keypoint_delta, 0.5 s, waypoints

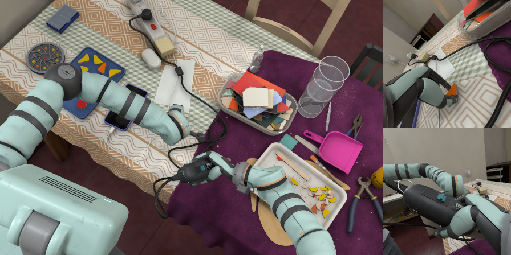R 63 1001 360, -84 47 -26, -34 -10 93, 13, tips 11 14 106, 21 47 104, 5 33 91. L 30 1143 566, 0 100 0, -2 0 -100, 7, tips 13 -26 105, 13 -53 106, 5 -37 58. Base. Camera 1155, 6 90 44, 100 -7 0

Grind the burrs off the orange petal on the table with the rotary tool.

R500499500496499512505501488t504514499i496486494m501496496 L500497499496500508504500494t500494499i501505498m500500501 B500500500
